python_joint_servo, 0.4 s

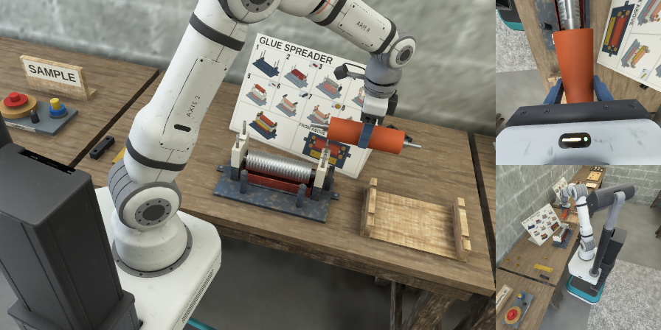R joints 39 22 99 0 59 43, 467 -328 212, 1 0 -100, 99 14 1, 55. Torso joints 487. Base. Camera -356 -367 794, 69 27 -67, 42 -91 6
arm.servo_j([0.681, 0.385, 1.729, 0.006, 1.023, 0.745])
arm.gripper.move(0.055)
torso.move(0.487)
base.move(0.000, 0.000, 0.000)

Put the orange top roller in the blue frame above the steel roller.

arm.servo_j([0.537, 0.208, 1.954, 0.009, 0.977, 0.887])
arm.gripper.move(0.045)
